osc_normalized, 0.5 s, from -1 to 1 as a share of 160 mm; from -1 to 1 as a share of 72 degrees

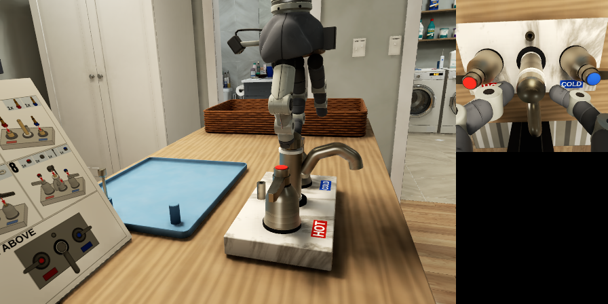R 460 29 1003, 0 0 -100, 2 -100 0, 41, tips 0 -33 176, 30 123 158, 0 31 178, -30 122 159. Base. Camera 327 537 1117, 43 -86 -28, -90 -43 -5

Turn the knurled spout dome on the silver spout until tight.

[0.005, 0.003, 0.004, -0.002, 0.000, 0.759, 0.47, 0.000, 0.000, 0.000, 0.000, 0.015, -0.012, 0.000, 0.000, 0.000, 0.000, 0.011, -0.012, 0.000, 0.000, 0.000]
